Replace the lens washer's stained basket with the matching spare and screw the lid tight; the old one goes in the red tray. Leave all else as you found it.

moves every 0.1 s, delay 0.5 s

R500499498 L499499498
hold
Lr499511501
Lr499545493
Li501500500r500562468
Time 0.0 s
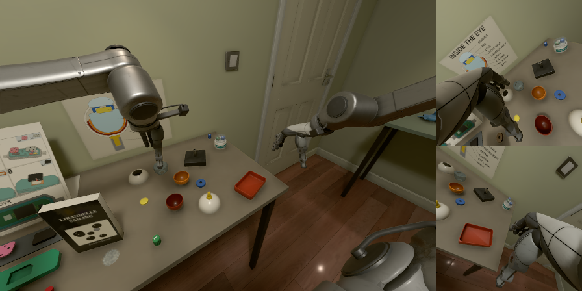C534 R562588362500600500455500589104t509490633i525612635m507613635r489613631e611489278 L453576348500600500545500411104t509510633i525388635m506387635r489387631e390524280 E473533

Lr501551444
Lr502522452
hold
Lr500500492
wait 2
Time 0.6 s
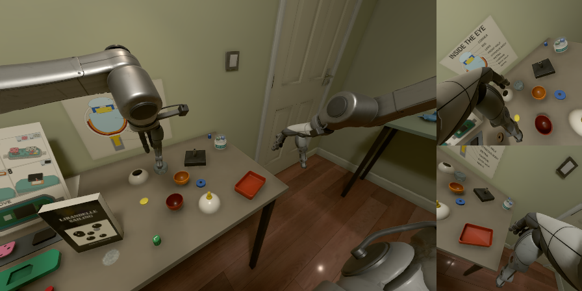C534 R562588362500600500455500589104t509490633i525612635m507613635r489613631e611489278 L453576348500600500545500411104t509510633i525388635m506387635r487446609e390524280 E473533

Rr500489501
Rr499455493
Ri501500500r499438468
Rr500449443
Rr500478451
hold
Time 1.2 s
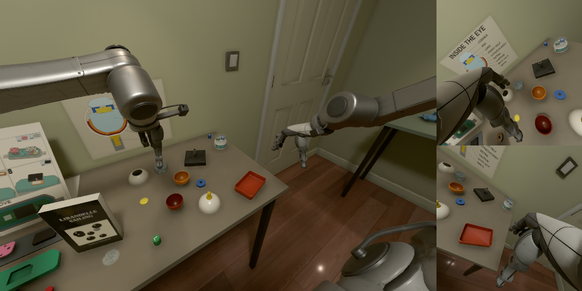C534 R562588362500600500455500589104t509490633i525612635m507613635r489613631e611489278 L453576348500600500545500411104t509510633i526388635m506387635r489457571e390524280 E473533

Rr501501493
L500499499
R499496499 L500497499
R499491499e500493503 L500492498e501494501
R500484498e500485504 L499484498e500486501
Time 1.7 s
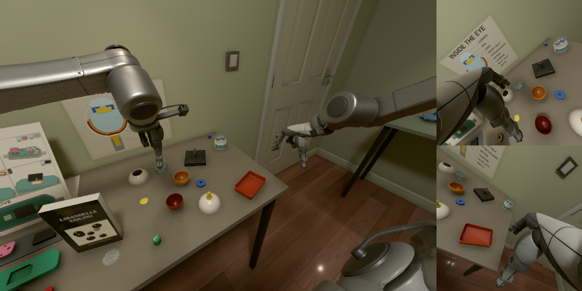C534 R562588362500600500455500589104t509490633i526612635m507613635r488543578e611489278 L453576348500600500545500411104t509510633i526388635m506387635r489457571e390524280 E473533

R500478498e500479503 L499478498e500480501
R500473498e499478500 L500474498e501478500
R500473498e499479500 L500474498e501478500
R500478498e500480502 L499477498e501480501
R499478498e500481503 L499478499e501480501
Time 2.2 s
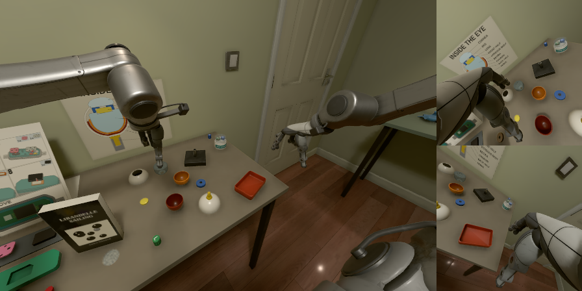C534 R562588362500600500455500589104t509490633i526612635m507613635r489544571e611489278 L453575348500600500545500411104t509510633i526388635m506387635r489457571e390524280 E473533

R499479499e500481503 L500479499e501481501
R500480499e500481503 L500480498e501482501
R500480498e500481503 L500481498e500482501
R500479498e500481503 L499480498e500482501
R500480498e500481504 L499480498e500482501
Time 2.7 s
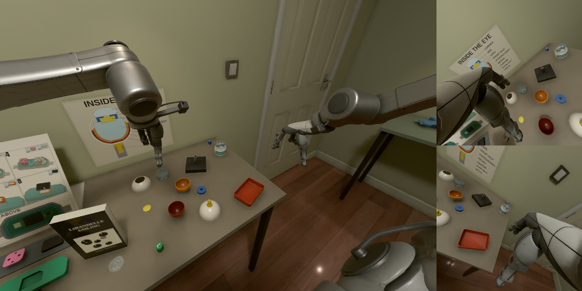C534 R562586362500600500455500589104t509490633i526612635m507613635r489544571e611488277 L453574348500600500545500411104t509510633i526388635m506387635r489457571e390523280 E473533

R499483498e500482506 L499483498e500483502
R499488498e501485507 L500489498e500487502
L500495499
hold
hold
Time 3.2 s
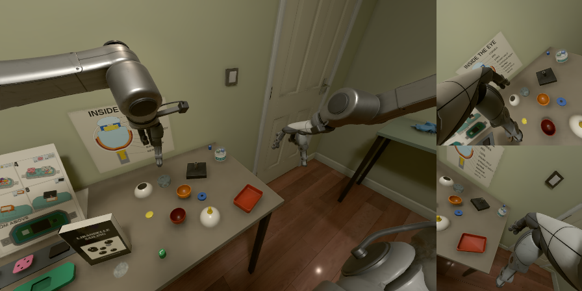C534 R562586362500600500455500589104t509490633i526612635m507613635r489544571e611488277 L453574348500600500545500411104t509510633i526388635m506387635r489457571e390523279 E473533

hold
hold
B501499499
B504495495
B508488488
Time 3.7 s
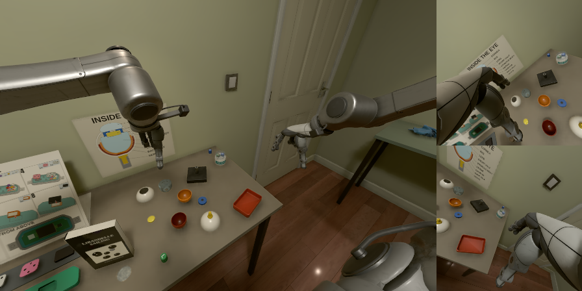C534 R562589362500600500455500589104t509490633i526612635m507613635r489544571e611489279 L453576348500600500545500411104t509510633i526388635m506387635r489457571e390524280 E473533

B514479481
B519472474
B524465467
B528458461
B531453457
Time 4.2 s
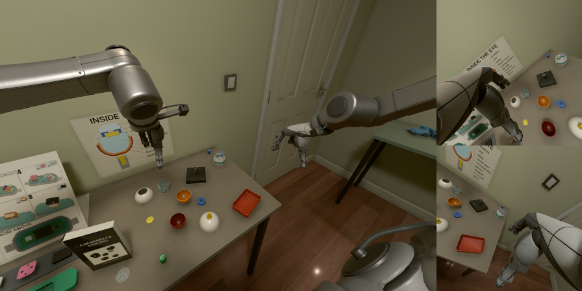C534 R562588362500600500455500589104t509490633i526612635m507613635r489544571e611489279 L454575348500600500545500411104t509510633i526388635m506387635r489457571e390524280 E473533

B533449452
B535446449
B536444447
B537442446
B537443447
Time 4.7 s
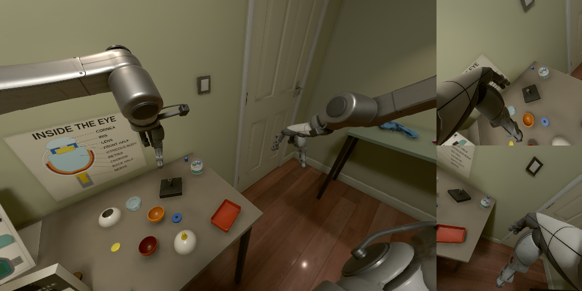C534 R562588362500600500455500589104t509490633i526612635m507613635r489544571e609489278 L454576348500600500545500411104t509510633i526388635m506387635r489457571e388524275 E473533

B536444448
B534447450
B532451454
B529455458
B526461464
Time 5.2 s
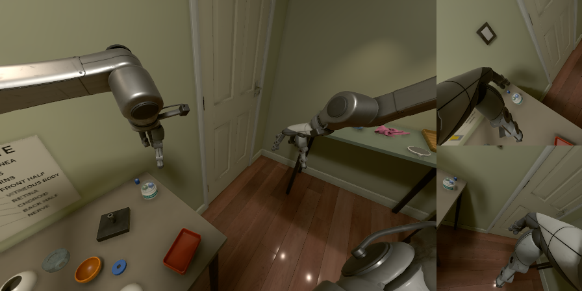C534 R562588362500600500455500589104t509490633i526612635m507613635r489544571e609489277 L454576348500600500545500411104t509510633i526388635m506387635r489457571e388524274 E473533

B522468470
B517475476
L497499496 B512483483
B507491491
hold
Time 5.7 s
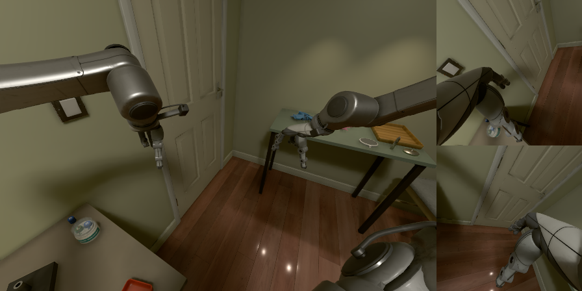C534 R562588361500600500455500589104t509490633i526612635m507613635r489544571e609489276 L453575347500600500545500411104t509510633i526388635m506387635r489457571e387523275 E473533

hold
hold
hold
hold
hold
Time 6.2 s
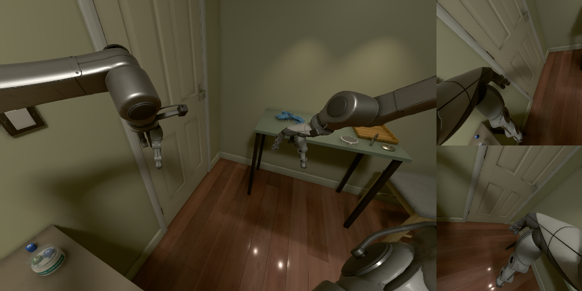C534 R562588361500600500455500589104t509490633i526612635m507613635r489544571e610488277 L453575347500600500545500411104t509510633i526388635m506387635r489457571e388523278 E473533

hold
hold
hold
hold
E505501
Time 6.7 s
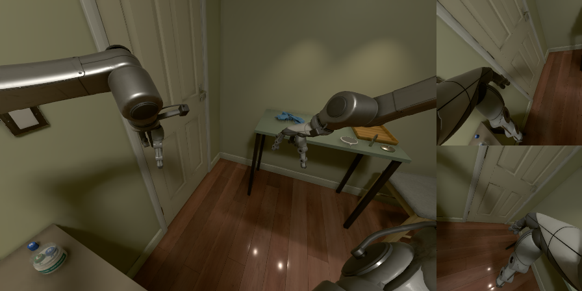C534 R562588362500600500455500589104t509490633i526612635m507613635r489544571e611489278 L454576348500600500545500411104t509510633i526388635m506387635r489457571e390524280 E473533

E524506
E552514
E585524
E614532
E636538
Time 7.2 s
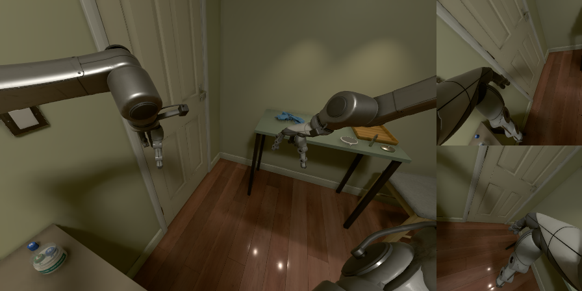C534 R562588362500600500455500589104t509490633i526612635m507613635r489544571e611489278 L454575348500600500545500411104t509510633i526388635m506387635r489457571e390524280 E474533

E649541
E652541
E644539
E627535
E600528
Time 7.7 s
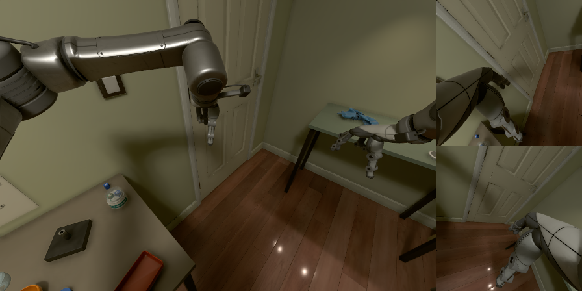C540 R609586329500600500492500600104t509490633i526612635m507613635r489544571e623486233 L503573357500600500508500400104t509510633i526388635m506387635r489457571e419521318 E496539

E567519
hold
hold
hold
hold
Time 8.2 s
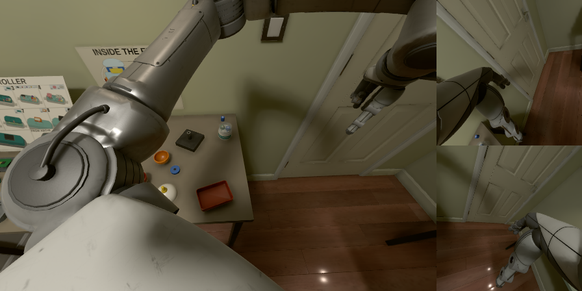C552 R651581225500600500564500577104t509490633i526612635m507613635r489544571e593481147 L595568320500600500436500423104t509510633i526388635m506387635r489457571e507516351 E540551

hold
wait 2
R497505503502500502500t501505501i500496501m500497500 L494503506t501495501i500504501m500503500
R495513507505500504500t501507501i500495501m500495500 L489507513500501500500t501491501i500508501m500507500
R494523511507499506500i500495500m500495500 L484513522t502489500i500510500m500510500
R492532515510499508500t501503500i500497500m500495500 L479517529500501500500t501495500i500509500m500510500
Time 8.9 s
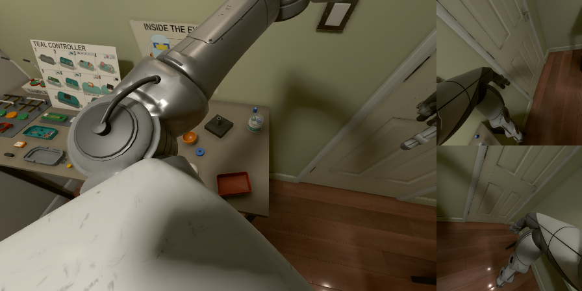C555 R648580200500600500576500564104t509490633i526612635m507613635r489544571e578480133 L610567303500600500424500435104t509510633i526388635m506387635r489457571e528515349 E550554

R491539518512499510500t500499500i500501500m500499500 L475520534500502500500t500498500i500502500m500505500
R490543520514499511500t500511501i500496501m500494500r500500499 L472522536500502500500t500499500i500499500m501500500
R489545521515499512500t500501500i500500499m500499500r501500500 L471523538500502500500t500489500i500503500m500503500r500499499
R488542522514499512500t500501500i500501500m500498500 L473522536500502500500t500500499i500499500m500502500r500499500
R488531522510499509500t500513500i499494501m500492500r500500498 L477518529t500501500i500502500
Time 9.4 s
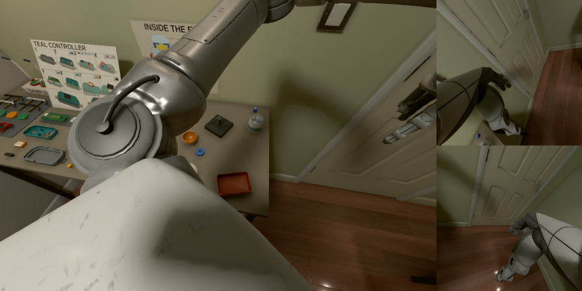C555 R646587204492599508576501565094t510497634i526606636m506607635r489544571e584486130 L605571310500600500423500436086t510499634i526398636m506396635r489457571e524517353 E550554

R489520519506499505500t500498499i500498500m501500500r499500500 L482513522r500500501
R490516516505499504500m500503500r500500501 L485510519500501500500
R490517516506499504500m500505500 L486510518
R487517524507499504500 L482515524500501500500
R482516535507499505500 L476519532500502500500
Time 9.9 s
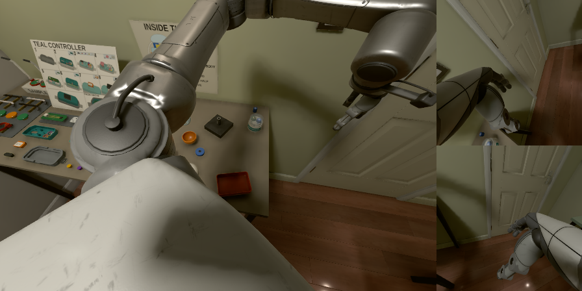C555 R640610217470590532574501567088t510501635i526606636m506603635r490544571e601516119 L591584329500600500420500439078t511495634i526400636m507401635r489456571e503525367 E550554

R478511545505499505500e522539514 L472522537
R476506549504498504500e523537520 L471524539499502500500
R474505547503497503500 L471524539
R478501548503498502500 L472523538500502500500
R478502548503498502500 L473523536
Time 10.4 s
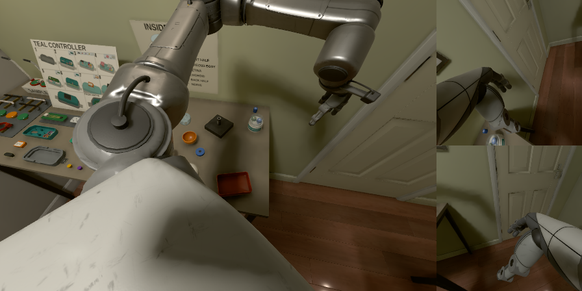C555 R634620229461583541573500569089t510499634i526604636m507604635r490544571e609533120 L582591341500600500419500441079t511497634i526402636m507401635r489456572e489529372 E550554

R477502548503498502500 L473522536500502500500
R477502548503498503500 L472522537500502500500
R477502548503498503500 L472523538
R477503548504498503500e514532543 L473524537500501499500
R478503547504498503500e511530545 L475524534500502499500
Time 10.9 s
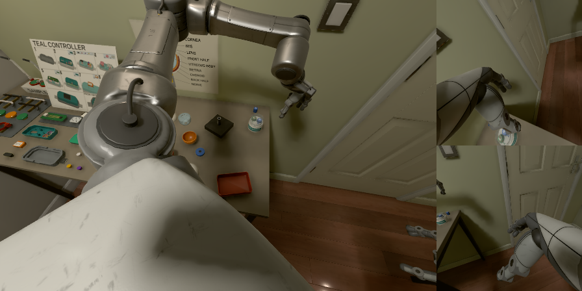C555 R623623255453576544569501572089t510499634i526604636m507604635r490544572e622552130 L568604361500600500417500444079t511497634i526402636m507401635r489456572e467535374 E550554

R478502547503497503500e507532546 L480527526500503500500
R478502547503497503500e504531547 L486530517501503500500
R479503547503498503500e502527548 L493526508
R479503546503499503500e499525548 L497519502500501500500
R478502546503498503500e496523548 L499510499
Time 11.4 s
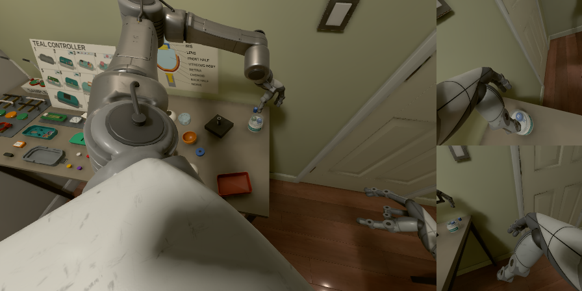C555 R610625282447571547566501575089t510499634i526604636m507604635r490544572e631572151 L554617382500600500415500447079t511497634i526402636m507401635r489456572e450539372 E550554

R479502546503498503500e494521548
R478502547503498503500e491519549
R479503547503498503500e488517548
R479503547503499503500e486515548
R479503546503499503500e484513547
